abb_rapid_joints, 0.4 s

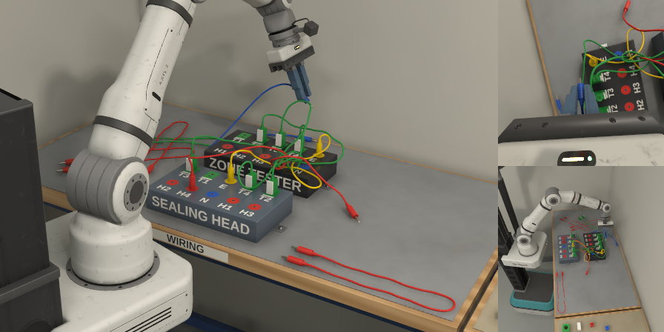R joints -16 33 81 -24 65 -68, 672 91 177, 14 -34 -93, -99 -10 -11, 11. Torso joints 481. Base. Camera -632 -1001 805, 65 63 -43, 70 -71 2
MoveAbsJ [-16.0,33.5,81.1,-23.7,64.9,-68.3], vmax, fine, tool0;
g_MoveTo 10.9;
Set_torso [481.2];
Set_base [0.0,0.0,0.0];

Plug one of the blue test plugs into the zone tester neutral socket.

MoveAbsJ [-7.5,26.7,89.1,-4.8,58.5,-78.1], vmax, fine, tool0;
g_MoveTo 0.0;
Set_base [-0.2,0.0,0.0];
